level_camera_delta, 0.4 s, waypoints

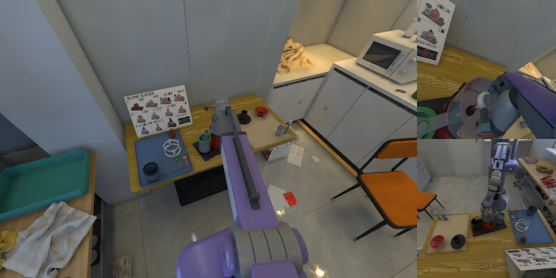R 76 717 785, -1 100 0, 22 1 98, 14, tips 17 23 104, 17 73 105, 7 33 73, -8 28 67, -17 31 59. Base. Head -20 49. Camera 1672, 0 75 66, 100 0 0

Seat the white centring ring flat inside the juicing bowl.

R499527500501501500486t500504499i501496499m500500500r500500499l501500501 B500500500
